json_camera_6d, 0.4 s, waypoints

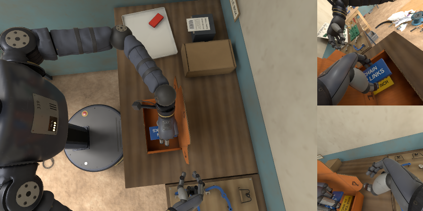R 114 260 678, 4 -66 75, 100 5 0, 22, tips 15 28 124, 23 65 125, 6 65 125, -10 40 66, -21 39 60. L 18 114 778, -1 23 97, -12 -97 23, 51, tips 15 -12 125, 24 -78 126, 6 -78 125, -10 -43 56, -22 -42 51. Base. Camera 902, 0 -23 -97
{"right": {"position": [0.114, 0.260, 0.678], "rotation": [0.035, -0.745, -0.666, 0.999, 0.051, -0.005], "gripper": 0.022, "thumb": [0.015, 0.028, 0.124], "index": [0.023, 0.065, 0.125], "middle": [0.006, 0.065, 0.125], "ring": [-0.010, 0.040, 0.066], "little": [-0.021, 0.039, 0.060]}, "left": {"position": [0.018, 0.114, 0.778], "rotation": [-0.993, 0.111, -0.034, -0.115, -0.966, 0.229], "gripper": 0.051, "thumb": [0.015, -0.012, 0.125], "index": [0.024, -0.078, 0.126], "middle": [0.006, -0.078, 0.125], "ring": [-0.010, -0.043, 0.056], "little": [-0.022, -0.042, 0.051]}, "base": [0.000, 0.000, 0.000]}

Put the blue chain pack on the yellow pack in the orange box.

{"right": {"position": [0.113, 0.260, 0.678], "rotation": [0.028, -0.746, -0.665, 0.999, 0.046, -0.008], "gripper": 0.022, "thumb": [0.015, 0.028, 0.124], "index": [0.024, 0.065, 0.125], "middle": [0.006, 0.065, 0.125], "ring": [-0.011, 0.040, 0.066], "little": [-0.021, 0.039, 0.059]}, "left": {"position": [0.019, 0.129, 0.832], "rotation": [-0.993, 0.111, -0.034, -0.116, -0.966, 0.230], "gripper": 0.037, "thumb": [0.014, -0.024, 0.123], "index": [0.024, -0.072, 0.124], "middle": [0.006, -0.073, 0.124], "ring": [-0.010, -0.043, 0.056], "little": [-0.022, -0.042, 0.051]}, "base": [0.000, 0.000, -0.001]}
